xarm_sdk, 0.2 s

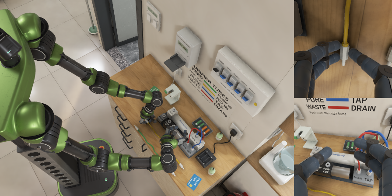R 674 -185 1134, 71 56 -42, 62 -78 0, 35, tips 0 -26 145, 12 26 146, -12 25 146. L 537 25 877, 1 0 -100, -93 -37 -1, 12, tips 0 17 145, 12 -12 147, -12 -12 147. Base. Camera 397 -701 2511, 9 48 -87, 98 -22 -1
right.set_servo_cartesian([674.1, -185.2, 1133.9, -179.9, -65.1, 38.3])
right.set_gripper_position(233)
right.move_thumb(0.0, -26.4, 145.1)
right.move_index(11.5, 25.5, 146.2)
right.move_middle(-11.5, 25.2, 146.3)
left.set_servo_cartesian([537.4, 25.0, 877.0, -179.6, 0.1, -68.0])
left.set_gripper_position(83)
left.move_thumb(0.0, 17.3, 145.5)
left.move_index(11.5, -12.4, 146.8)
left.move_middle(-11.5, -11.6, 147.1)
base.move(0.0, 0.0, 0.0)

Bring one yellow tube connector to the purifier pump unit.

right.set_servo_cartesian([674.4, -185.3, 1133.8, -179.8, -65.1, 38.2])
right.move_thumb(0.0, -26.7, 145.1)
right.move_index(11.5, 25.4, 146.2)
right.move_middle(-11.5, 25.7, 146.5)
left.set_servo_cartesian([536.9, 25.4, 874.7, -179.4, 0.1, -68.0])
left.set_gripper_position(0)
left.move_thumb(0.0, 2.2, 139.0)
left.move_index(11.5, -3.1, 142.3)
left.move_middle(-11.5, -1.7, 142.5)
base.move(-0.1, 0.1, 0.0)
